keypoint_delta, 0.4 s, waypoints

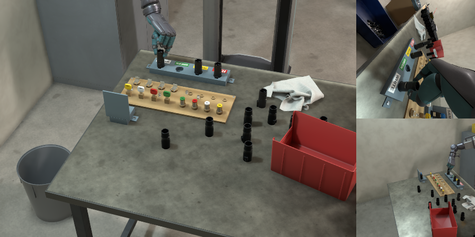R -90 1126 1643, -24 90 -38, 85 0 -53, 4, tips 16 29 122, 15 64 122, 7 33 70, -8 28 64, -17 31 56. Base. Camera 1192, -2 66 75, 100 3 0

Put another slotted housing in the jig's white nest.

R498506496507503502499503507t502518494i502483495m500500500r500500499l501499501 B500500500
